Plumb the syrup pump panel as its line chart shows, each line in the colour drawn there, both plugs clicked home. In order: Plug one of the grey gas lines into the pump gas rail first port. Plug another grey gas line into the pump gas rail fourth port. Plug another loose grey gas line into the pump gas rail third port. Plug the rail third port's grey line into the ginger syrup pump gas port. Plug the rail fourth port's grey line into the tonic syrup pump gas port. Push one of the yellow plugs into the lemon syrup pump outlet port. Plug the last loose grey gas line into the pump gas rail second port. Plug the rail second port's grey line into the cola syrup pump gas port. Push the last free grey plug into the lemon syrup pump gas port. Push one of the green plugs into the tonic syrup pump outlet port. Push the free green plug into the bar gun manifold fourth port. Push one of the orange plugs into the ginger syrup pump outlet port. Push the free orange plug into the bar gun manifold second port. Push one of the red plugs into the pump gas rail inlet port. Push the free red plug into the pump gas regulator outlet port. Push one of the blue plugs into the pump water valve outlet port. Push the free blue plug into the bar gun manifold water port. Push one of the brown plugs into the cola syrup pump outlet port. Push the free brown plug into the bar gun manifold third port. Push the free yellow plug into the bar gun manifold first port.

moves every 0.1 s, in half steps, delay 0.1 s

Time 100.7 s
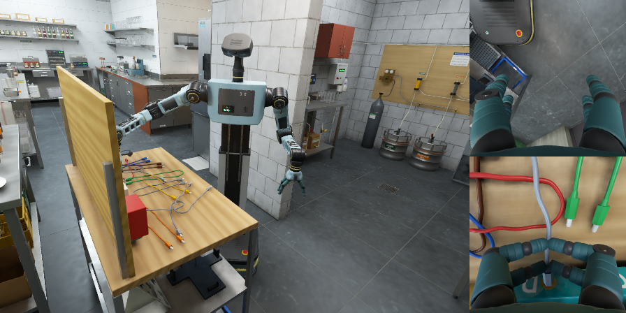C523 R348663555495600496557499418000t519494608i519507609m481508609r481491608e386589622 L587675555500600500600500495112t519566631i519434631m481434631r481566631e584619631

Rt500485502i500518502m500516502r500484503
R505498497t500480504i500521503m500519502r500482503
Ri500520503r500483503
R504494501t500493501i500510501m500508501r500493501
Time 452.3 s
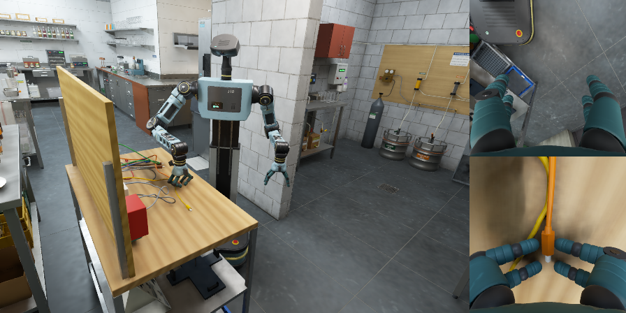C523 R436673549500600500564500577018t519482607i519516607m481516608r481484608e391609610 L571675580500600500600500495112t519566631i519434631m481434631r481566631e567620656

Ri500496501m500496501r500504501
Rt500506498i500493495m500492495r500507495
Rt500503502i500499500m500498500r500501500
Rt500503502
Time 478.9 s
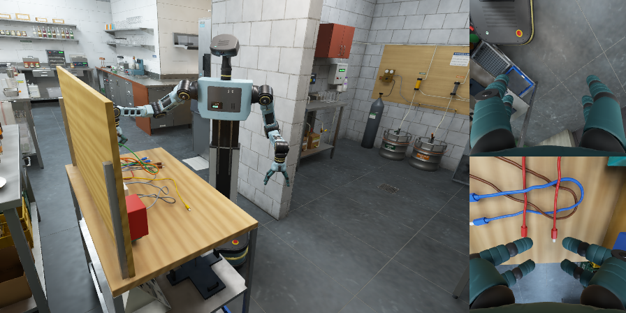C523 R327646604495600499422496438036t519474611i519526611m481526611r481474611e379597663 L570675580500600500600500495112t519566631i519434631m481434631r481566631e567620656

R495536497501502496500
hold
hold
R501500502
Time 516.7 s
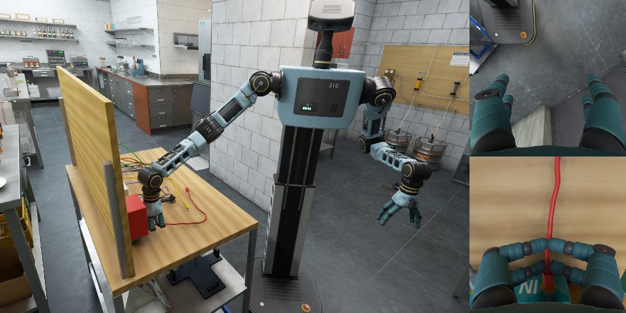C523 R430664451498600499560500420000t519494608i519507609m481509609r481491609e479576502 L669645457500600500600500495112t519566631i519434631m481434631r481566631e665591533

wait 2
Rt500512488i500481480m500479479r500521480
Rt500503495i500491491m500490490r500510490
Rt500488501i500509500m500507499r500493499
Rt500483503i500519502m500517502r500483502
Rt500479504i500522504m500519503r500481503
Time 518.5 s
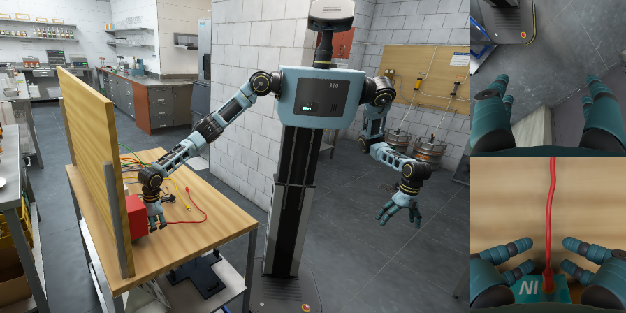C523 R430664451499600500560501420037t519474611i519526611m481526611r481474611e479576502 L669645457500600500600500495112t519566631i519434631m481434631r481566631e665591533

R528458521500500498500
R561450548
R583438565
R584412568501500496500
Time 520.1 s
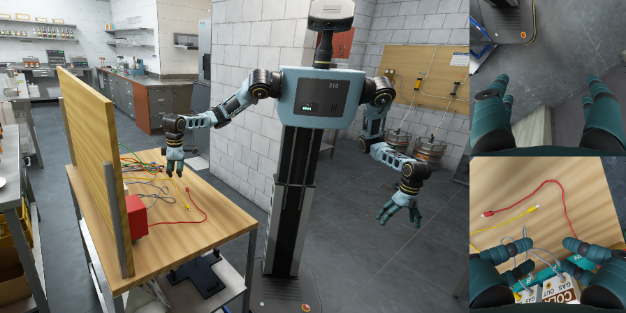C523 R447621482501600500510500400036t519474610i519526611m481526611r481474611e488575548 L669645457500600500600500495112t519566631i519434631m481434631r481566631e665591533

R509542609502592500500
R509542609502592500500
R509542609502592500500
R509542609504590501500
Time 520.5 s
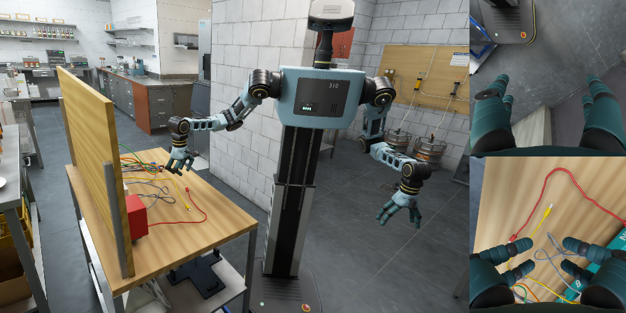C523 R448628500501600500458500409036t519474610i519526611m481526611r481474611e502579555 L669645457500600500600500495112t519566631i519434631m481434631r481566631e665591533

R509548607504590501500
R509560607502586500500
R508574596502574500500
R507582574502550500500
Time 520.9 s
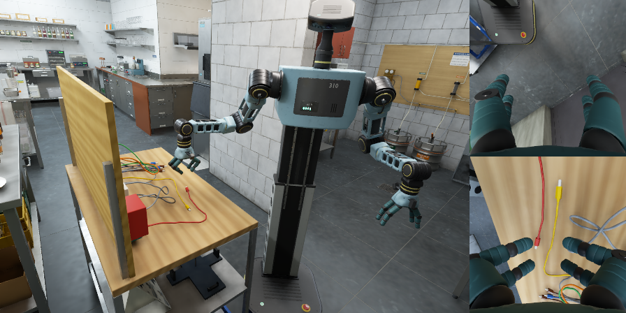C523 R449637520501600500415501447036t519474610i519526611m481526611r481474611e515582558 L669645457500600500600500495112t519566631i519434631m481434631r481566631e665591533

R505582548502526500500
R504570528
R503552515501502502500
R501530506
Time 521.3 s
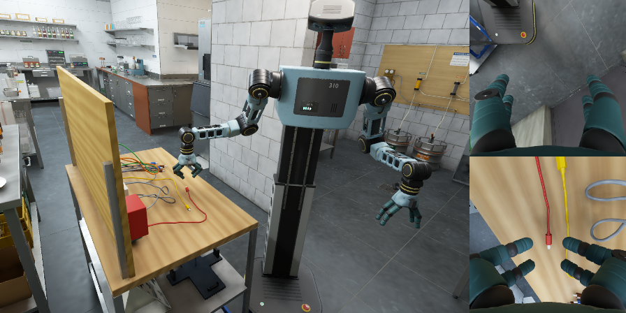C523 R450650530501600500405502468036t519474610i519526611m481526611r481474611e520584556 L669645457500600500600500495112t519566631i519434631m481434631r481566631e665591533

hold
hold
hold
R501516494t500502499i500498499m500498499r500502499
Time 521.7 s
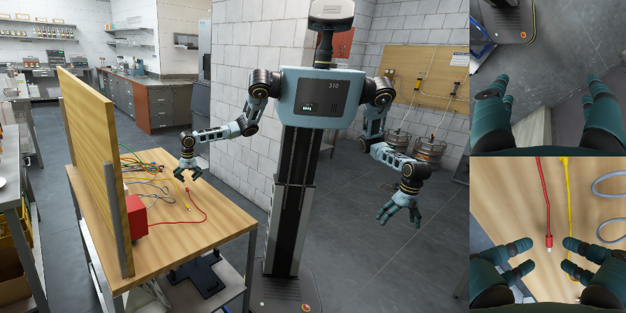C523 R450654531500600501405501468036t519474610i519526611m481526611r481474611e520584556 L669645457500600500600500495112t519566631i519434631m481434631r481566631e665591533

R503534488498500500500t500504498i500497498m500496498r500503498
R503556480496500499500t500504499i500497499
R504568476t500505500i500496499m500496499r500503499
R503570478496498501500t500504500i500495500m500495500r500505500
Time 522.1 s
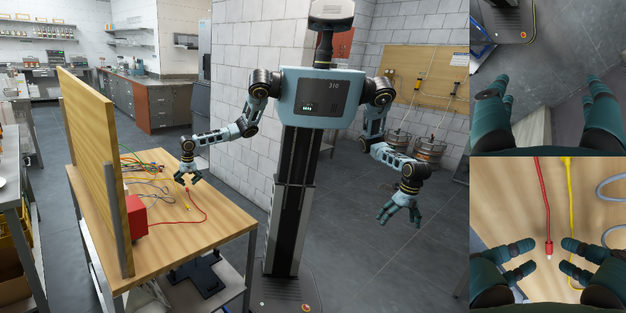C523 R450660529501600500405501468030t519478609i519524609m481523609r481476609e520585554 L669645457500600500600500495112t519566631i519434631m481434631r481566631e665591533

R503562486i500495500r500505500
R504548493t500503498i500495497m500495498r500505498
R503536497t500501500i500499500m500499500r500501500
R502524500r500501500
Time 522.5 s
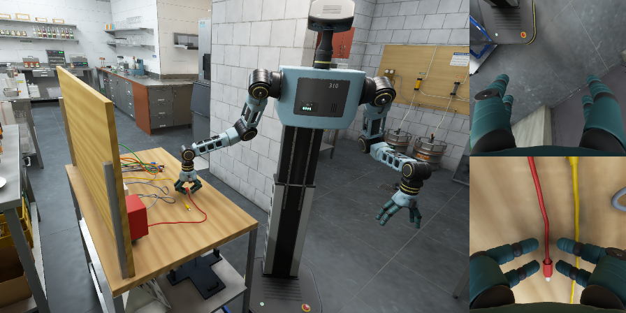C523 R451670527501600498406500467020t519482608i519518608m481518608r481481608e518588550 L669645457500600500600500495112t519566631i519434631m481434631r481566631e665591533

R500516500i500500501
hold
hold
hold
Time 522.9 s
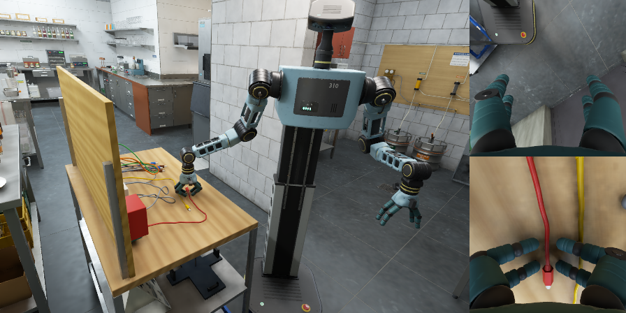C523 R451673527501600498406500467021t519482609i519518609m481518609r481482609e518588549 L669645457500600500600500495112t519566631i519434631m481434631r481566631e665591533

hold
Rt500505500i500495500m500495500r500505500
hold
Rt500505500i500495500m500495500r500505500
Rt500505500i500495500m500495500r500505500
Rt500505500i500495500m500495500r500505500
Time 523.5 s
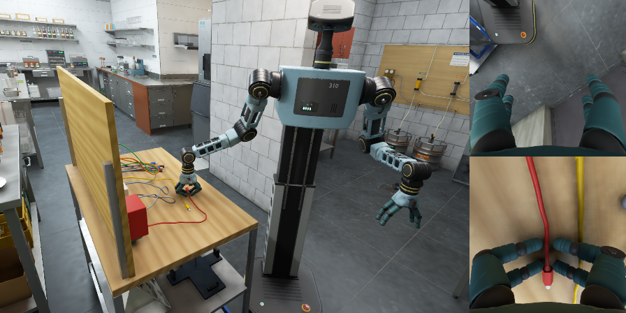C523 R451673527500600498406500467011t519486609i519514609m481514609r481486609e518588549 L669645457500600500600500495112t519566631i519434631m481434631r481566631e665591533

Rt500505500i500495500m500495500r500505500
Rt500505500i500495500m500495500r500505500
Rt500505500i500495500m500501500r500499500
Rt500506500i500495500
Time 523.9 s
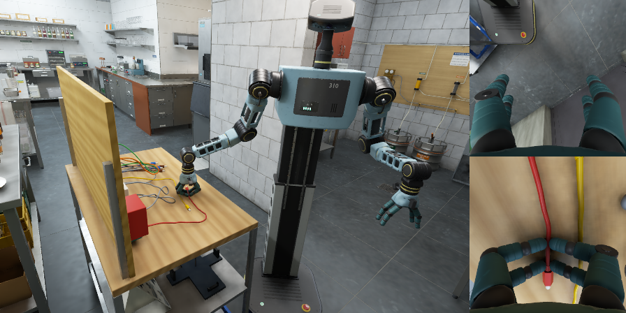C523 R451673527500600498406500467001t519492610i519509609m481510610r481490610e518588549 L669645457500600500600500495112t519566631i519434631m481434631r481566631e665591533

Rt500504497i500495496m500494496r500506496
Rt500509491i500486488m500484489r500515489
Rt500514485i500479478m500478480r500521481
Rt500515484i500478476m500478478r500522478
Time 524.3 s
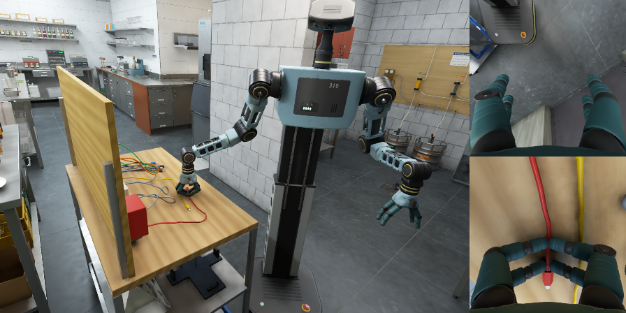C523 R451673527500600498406500467000t519493610i519508610m481509609r481491609e518588549 L669645457500600500600500495112t519566631i519434631m481434631r481566631e665591533

hold
Ri500479478
R500502500t500514487i500480481m500480481r500520481
Rt500512489i500482484m500482484r500518484
Rt500511490i500484486m500484486r500516486
R500502500m500483485r500517486
R500504500i500483485
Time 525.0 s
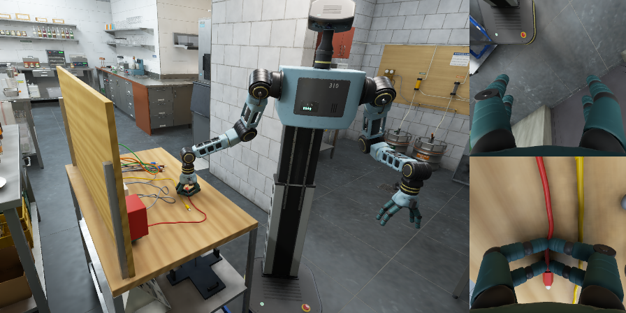C523 R451673527500600498406500467000t519494609i519508609m481508609r481492608e518588549 L669645457500600500600500495112t519566631i519434631m481434631r481566631e665591533

Rt500512489i500482484m500482484r500518484
hold
Ri500482483m500481483r500519483
Rt500513488i500481482m500481482
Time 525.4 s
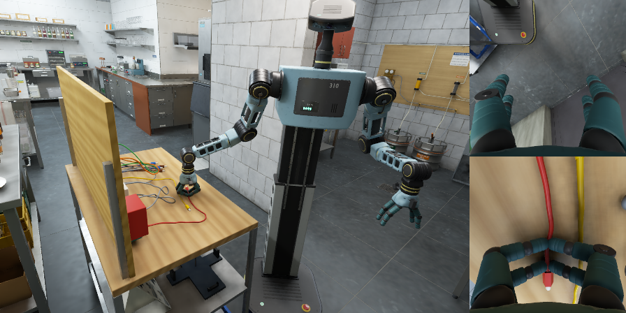C523 R451673527500600498406500467000t519494609i519508609m481508609r481492609e518589549 L669645457500600500600500495112t519566631i519434631m481434631r481566631e665591533

Rr500519482
Rt500513487i500480481m500480481r500520481
R500500500t500514487
R500482498i500480480m500480480r500520480
R499458496t500514486i500479479m500479479r500521480
R498414491t500513487i500480481m500480481r500520481
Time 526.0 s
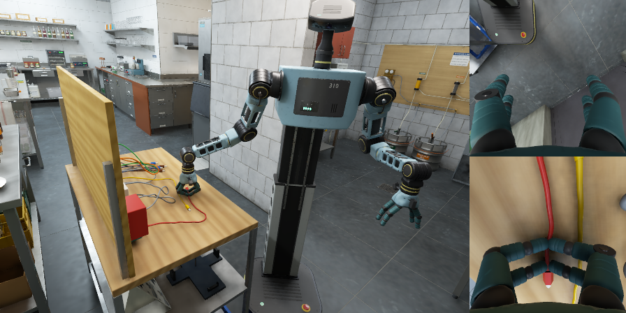C523 R451671527500600498406500467000t519494609i519507609m481508609r481492608e518588549 L669645457500600500600500495112t519566631i519434631m481434631r481566631e665591533

R499378485502500500500t500512489i500482484m500482484r500518484
R501354478502496500500t500510491i500485487m500485487r500515487
R504350466502486499500t500509493i500487490m500487490r500513490
R503362443502464499500t500507495i500490493m500490493r500510493
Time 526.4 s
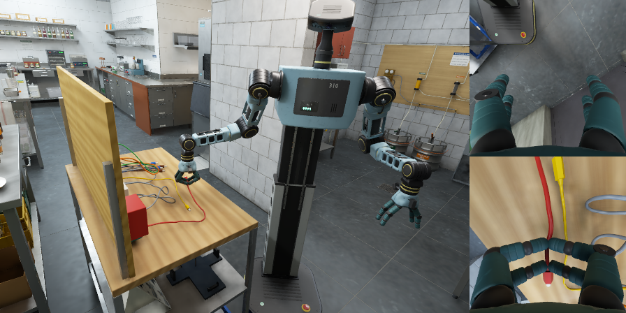C523 R450652524499600499406499466000t519494609i519508609m481508609r481492609e520586554 L669645457500600500600500495112t519566631i519434631m481434631r481566631e665591533

R504380417502442499500t500505496i500493495m500493495r500507495
R506398397500424498500t500503497i500495497m500496497r500505497
R508412383500414498500
R509420379500408498500
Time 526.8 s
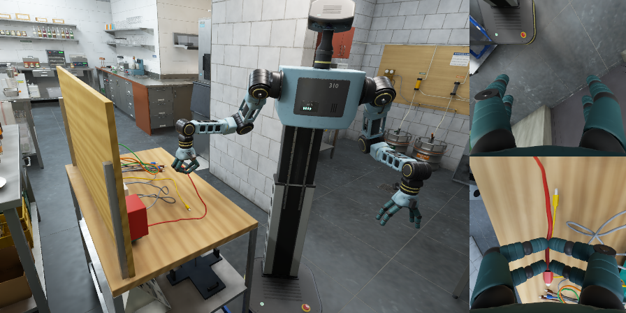C523 R451634513499600500418499443000t519493610i519508610m481509609r481491609e514582557 L669645457500600500600500495112t519566631i519434631m481434631r481566631e665591533

R509424379500406498500e397470475
R509434379499406498500e390460471
R511446379499406498500t500504497m500494496e391458459
R511462379499406498500i500494496r500506496
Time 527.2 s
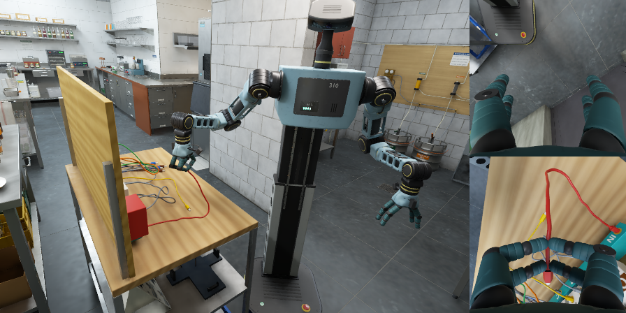C523 R452620491499600500464500407000t519493610i519508610m481509609r481491610e498578553 L669645457500600500600500495112t519566631i519434631m481434631r481566631e665591533

R511474379498404500500t500505496i500493495m500493495r500507495
R509484377498404500500m500492495r500508495
R509490377498406500500t500506496i500492494r500508494
R509508379498408500500t500505496i500493495r500508495
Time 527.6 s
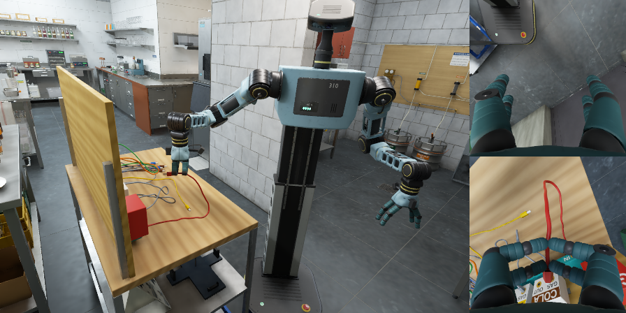C523 R454617470500600501517501401000t519493609i519508609m481509609r481491610e482572543 L669645457500600500600500495112t519566631i519434631m481434631r481566631e665591533

R505530386498414500500t500503498i500495497m500495497r500505497
R498572413498436500500
R487606441498462500500
R476614461498482500500t500504497r500506496
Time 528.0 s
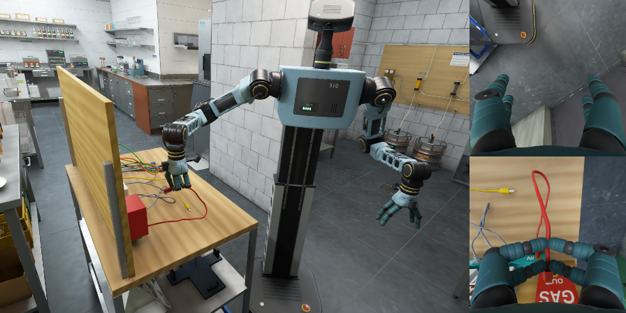C523 R455621454500600501555501417000t519493610i519508609m481509610r481491610e471566528 L669645457500600500600500495112t519566631i519434631m481434631r481566631e665591533

R467600467i500494496m500494496
R460568468t500505496m500493495r500507495
R460542470t500504498i500495497m500495497r500505497
R469522476
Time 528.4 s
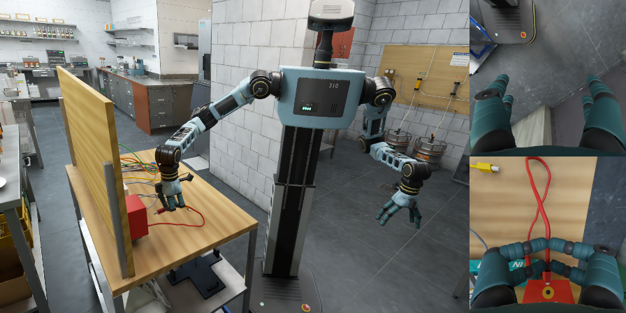C523 R449639447501600501562500421000t519493610i519508609m481509610r481491610e472569519 L669645457500600500600500495112t519566631i519434631m481434631r481566631e665591533

R477512484
Rt500504497r500505496
R497500497498500501500
hold
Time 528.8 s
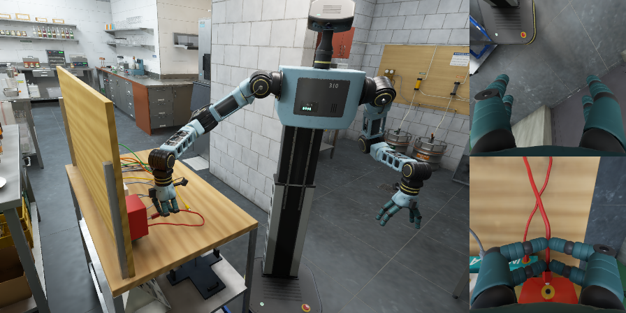C523 R445642444501600501562500421000t519493610i519508610m481509610r481491610e472570513 L669645457500600500600500495112t519566631i519434631m481434631r481566631e665591533

hold
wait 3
R501498504
hold
hold
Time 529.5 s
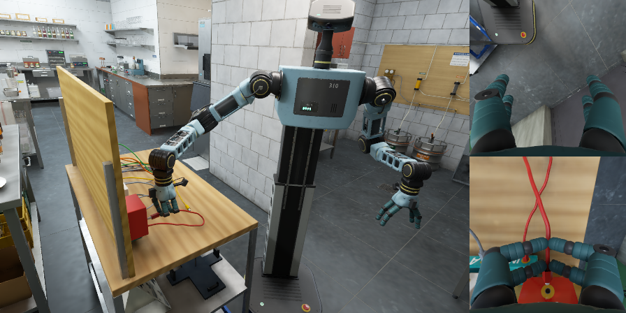C523 R445642444500600500562500421000t519493610i519508610m481509610r481491610e472570514 L669645457500600500600500495112t519566631i519434631m481434631r481566631e665591533

hold
hold
R500498500497500503500
R497496497494498507500
R495492495494496509500
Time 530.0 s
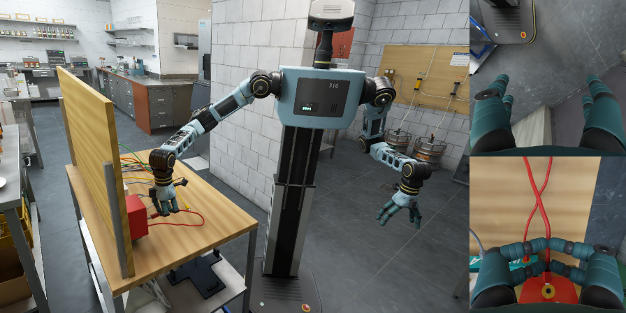C523 R445642444499600499562500421000t519493610i519508610m481509610r481491610e472570514 L669645457500600500600500495112t519566631i519434631m481434631r481566631e665591533

R493492494494496509500
R491494494
R491500494
R492502492
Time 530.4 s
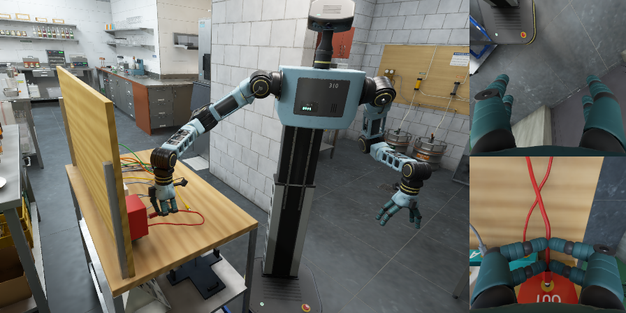C523 R443641443495600496563500423000t519493610i519508610m481509610r481491610e472570515 L669645457500600500600500495112t519566631i519434631m481434631r481566631e665591533

R491504494
R491502494
R489500493
R490498491
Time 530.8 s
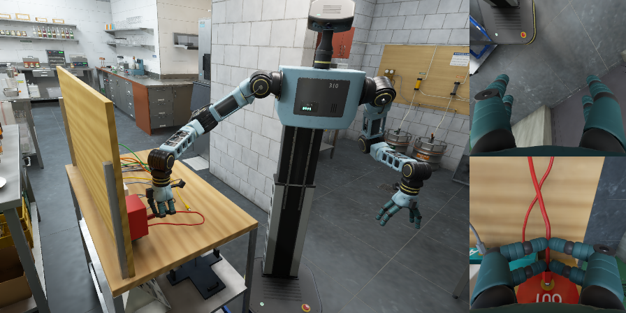C523 R441642441495600496563500423000t519493610i519508610m481509610r481491610e472570513 L669645457500600500600500495112t519566631i519434631m481434631r481566631e665591533

R488498491
R488498491
R484500488
R486500488
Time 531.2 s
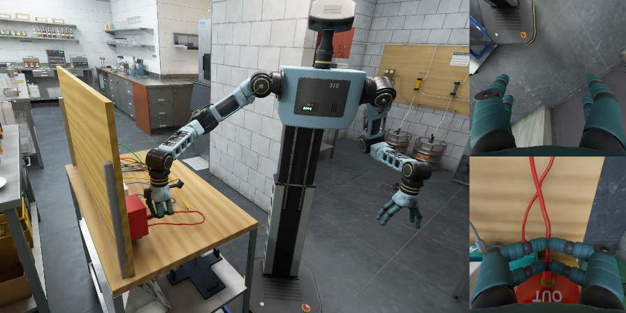C523 R440642440495600496563500423000t519493610i519508610m481509610r481491610e472570511 L669645457500600500600500495112t519566631i519434631m481434631r481566631e665591533

R484498488
R482498488
R479500485
R476500482
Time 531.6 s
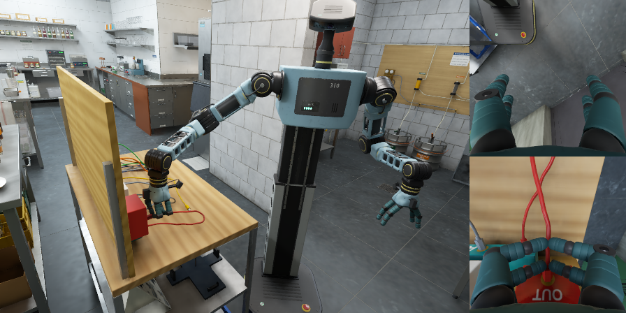C523 R439641440495600496563500423000t519493610i519508610m481509609r481491610e472570509 L670646458500600500600500495112t519566631i519434631m481434631r481566631e665591533

R478502482
R474498481
R470498478
R467498476r500506497
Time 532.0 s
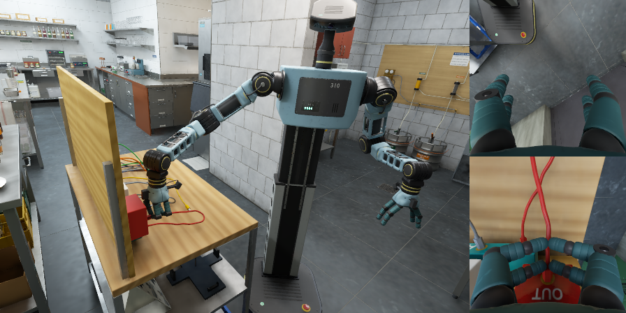C523 R439642439495600496563500423000t519493610i519508610m481509610r481491609e473570507 L670646458500600500600500495112t519566631i519434631m481434631r481566631e665591533

R491508494i500494496m500494496r500507496
Rt500504496i500493495m500493495
Rt500505496r500508495
Ri500492495m500492495r500508495
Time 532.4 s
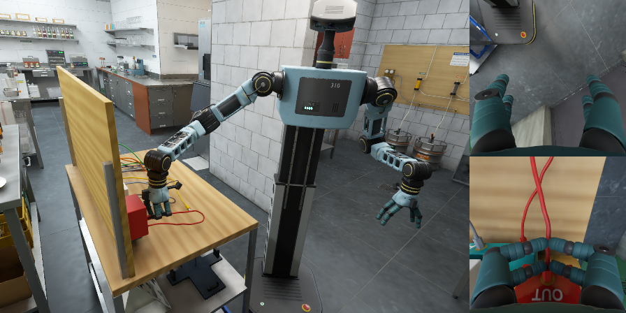C523 R439642439494600496564500423000t519493610i519508610m481509609r481491609e473571507 L669645458500600500600500495112t519566631i519434631m481434631r481566631e665591533

Rt500506496i500492494m500492495r500509495
Rt500506495i500491493m500491494r500509494
R490504491503500497500t500504497i500494496m500494497r500506497
R491502494t500502498i500496497m500496498r500504498
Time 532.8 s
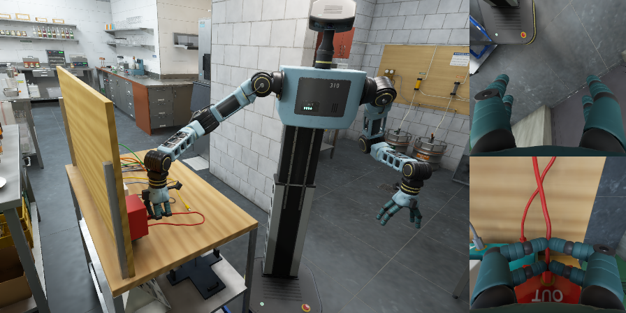C523 R439642439494600496563500423000t519494610i519508609m481509609r481491609e473571508 L669646458500600500600500495112t519566631i519434631m481434631r481566631e665591533

R495500497t500493499i500505499m500504500r500496500
R497500497t500486501i500515501m500514502r500486502
Rt500482501i500518501m500517502r500483502
R498500500m500516502r500484502
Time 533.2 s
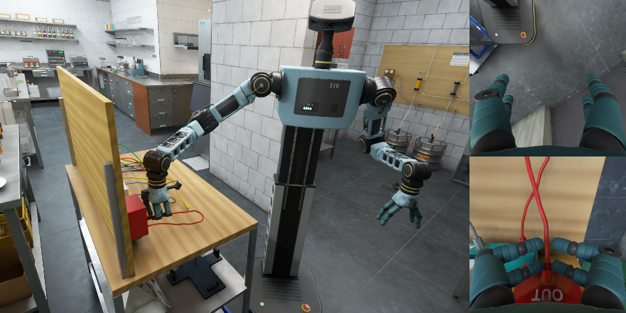C523 R438642439495600496563500423016t519484610i519516610m481516610r481484610e472570508 L669645457500600500600500495112t519566631i519434631m481434631r481566631e665591533

Rm500508500r500491500
R505492505m500503500r500497500
R505490505
R505484505
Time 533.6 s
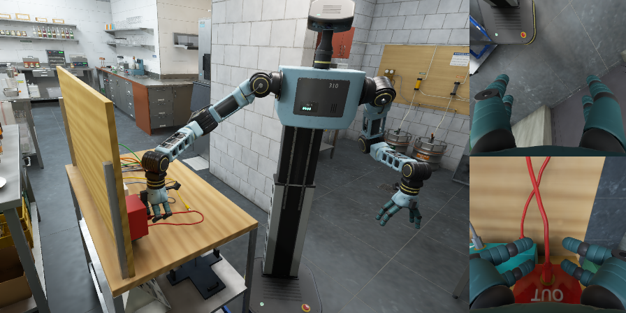C523 R438642439496600497563500423036t519474611i519526610m481526611r481474611e472570508 L669645457500600500600500495112t519566631i519434631m481434631r481566631e665591533

R505474503
R524462518502500499500
R557456545505500495500
R589456565506502491500
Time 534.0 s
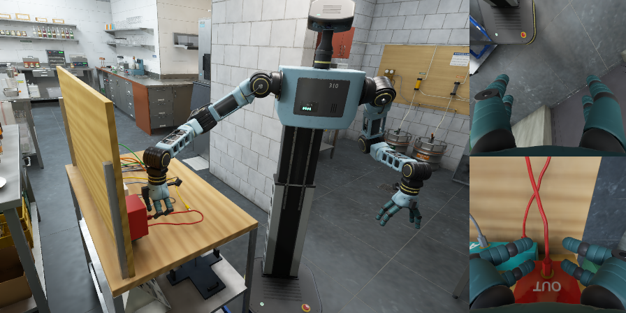C523 R440638440496600497563500423036t519474611i519526610m481526611r481474611e471569510 L669645457500600500600500495112t519566631i519434631m481434631r481566631e665591533

R612456572507508489500
R622456564506516491500
R628454549506526493500
R631450538503532495500
